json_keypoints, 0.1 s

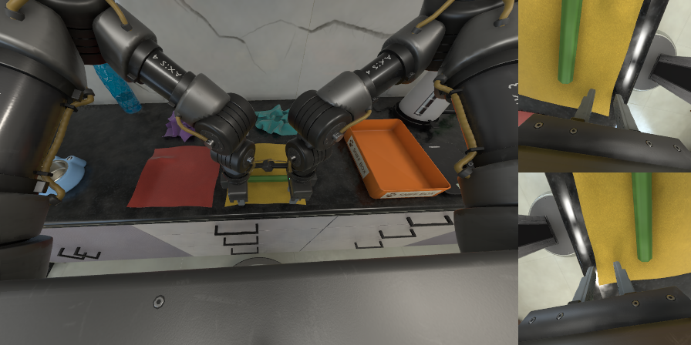R 359 -120 31, 0 0 -100, 100 -1 0, 33. L 364 38 30, 0 0 -100, -100 0 0, 34. Base. Head -3 56. Camera 121 -4 517, 56 -3 -83, -5 -100 0
{"right": {"points": [359.2, -120.4, 150.7, 332.8, -120.0, 30.7, 385.4, -120.4, 30.7]}, "left": {"points": [364.0, 37.4, 149.9, 337.3, 38.0, 29.8, 391.3, 37.8, 30.0]}, "base": [0.0, 0.0, 0.000], "head": [-0.054, 0.979]}

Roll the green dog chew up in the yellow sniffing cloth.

{"right": {"points": [359.2, -120.4, 151.0, 332.8, -119.9, 31.1, 385.4, -120.4, 31.0]}, "left": {"points": [364.2, 37.4, 149.8, 338.2, 38.0, 29.7, 390.8, 37.8, 29.8]}}
